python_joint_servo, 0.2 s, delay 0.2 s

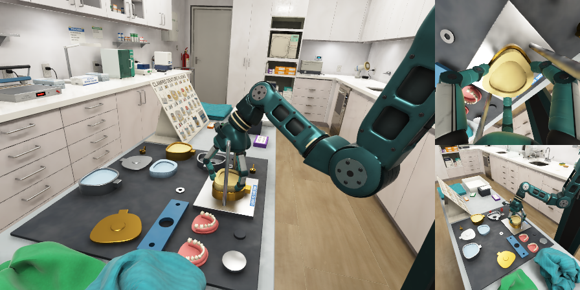R joints 48 8 106 30 -87 135, 377 -249 948, 0 -1 -100, -100 -5 0, 80, tips 0 -44 152, 45 26 152, -41 24 152. Torso joints 800. Base. Camera 362 345 1287, 8 -92 -38, -99 -11 5
arm.servo_j([0.837, 0.142, 1.858, 0.517, -1.510, 2.352])
arm.gripper.move(0.080)
arm.move_thumb(0.000, -0.044, 0.152)
arm.move_index(0.045, 0.026, 0.152)
arm.move_middle(-0.041, 0.024, 0.152)
torso.move(0.800)
base.move(0.000, 0.000, 0.000)

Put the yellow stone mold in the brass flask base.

arm.servo_j([0.836, 0.136, 1.829, 0.518, -1.478, 2.335])
arm.gripper.move(0.065)
arm.move_thumb(0.000, -0.011, 0.141)
arm.move_index(0.001, 0.002, 0.135)
arm.move_middle(0.003, 0.001, 0.133)
